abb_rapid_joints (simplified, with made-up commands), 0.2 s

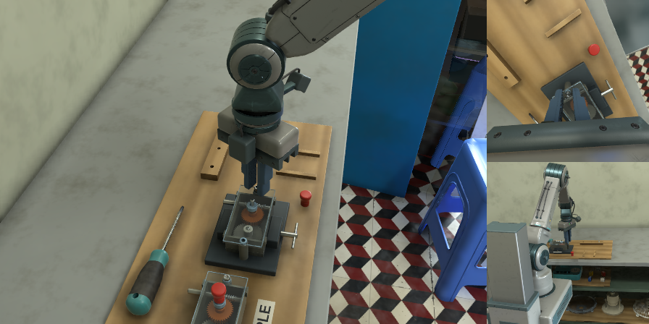R joints 12 36 18 99 -14 47 -58, 587 12 894, 0 0 -100, -94 34 0, 15. Torso joints 492. Camera 414 541 1438, 26 -70 -67, -94 -34 -1
MoveAbsJ [12.2,36.2,18.3,98.7,-14.4,47.5,-57.7], v10, fine, tool0;
g_MoveTo 14.8;
Set_torso [491.7];

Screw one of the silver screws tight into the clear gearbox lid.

MoveAbsJ [17.7,37.4,25.8,98.8,-20.0,48.5,-83.0], v150, fine, tool0;
